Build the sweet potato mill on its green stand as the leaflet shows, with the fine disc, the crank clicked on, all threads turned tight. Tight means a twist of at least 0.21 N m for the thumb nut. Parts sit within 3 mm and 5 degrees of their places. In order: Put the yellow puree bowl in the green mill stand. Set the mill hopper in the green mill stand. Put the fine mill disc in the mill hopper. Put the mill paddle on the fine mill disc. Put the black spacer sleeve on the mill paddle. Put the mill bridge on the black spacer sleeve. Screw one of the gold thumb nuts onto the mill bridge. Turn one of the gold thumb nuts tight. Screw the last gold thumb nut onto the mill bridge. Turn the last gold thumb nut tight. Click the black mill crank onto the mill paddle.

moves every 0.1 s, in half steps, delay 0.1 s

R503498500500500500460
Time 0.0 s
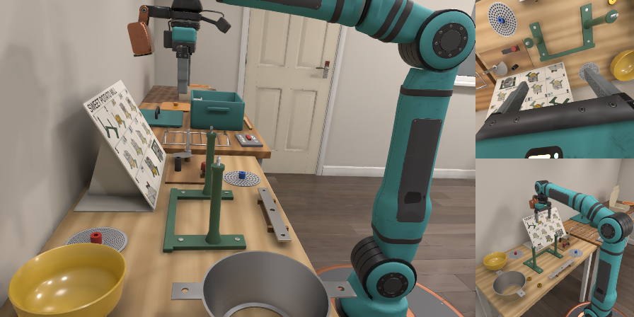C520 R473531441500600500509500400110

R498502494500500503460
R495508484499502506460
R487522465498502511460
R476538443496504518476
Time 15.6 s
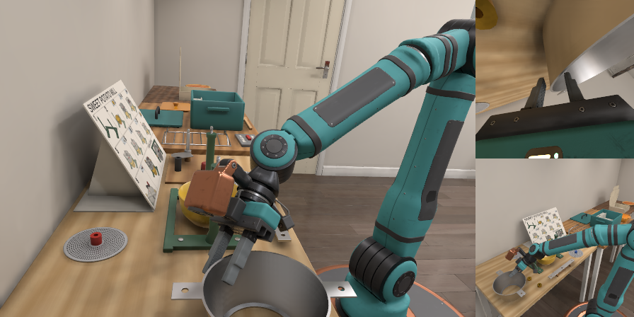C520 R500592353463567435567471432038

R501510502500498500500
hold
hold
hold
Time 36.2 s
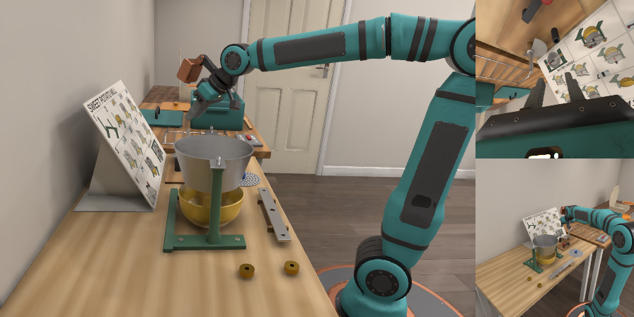C520 R470562501442578526458499409040

R471544606510496517500
R481550576508498511500
R490546544
R499534518504500505500
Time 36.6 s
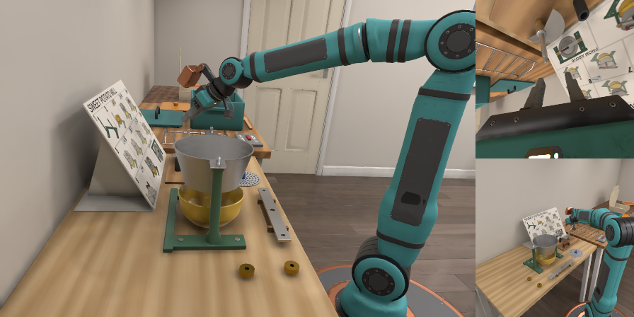C520 R464568519434570528460499408040

hold
R502508499
hold
hold
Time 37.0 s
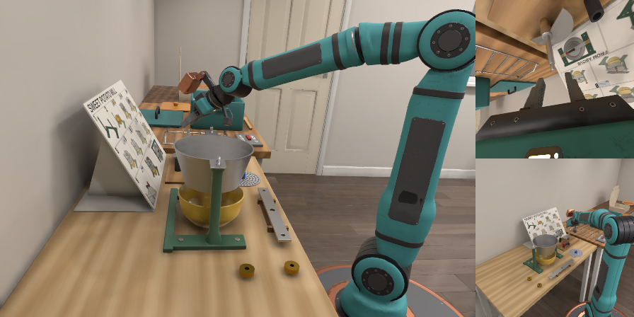C520 R464573521433568529460500408040

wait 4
R502496496
hold
hold
hold
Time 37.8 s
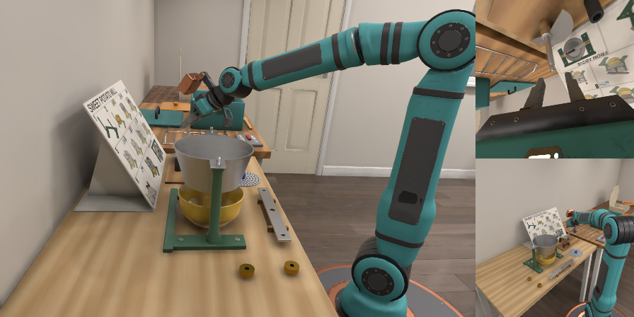C520 R464573521433568529460500408040

hold
R502510499
R502526499
R502544499
R502554499
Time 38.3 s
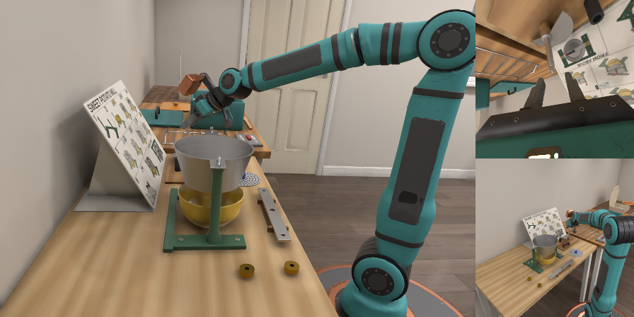C520 R464575521433568529460500408040

R502552499
R502544499
R502528499
R502514499
